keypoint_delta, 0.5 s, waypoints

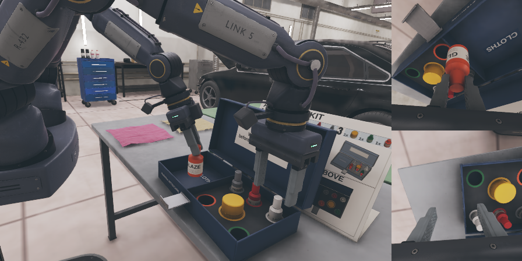R 156 232 374, 1 100 0, -52 0 85, 63. L 13 241 570, 39 92 -9, 24 0 97, 22. Base. Camera 403, 1 32 95, 100 -4 0

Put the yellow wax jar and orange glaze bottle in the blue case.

R500499500 L532533455496500477506500519
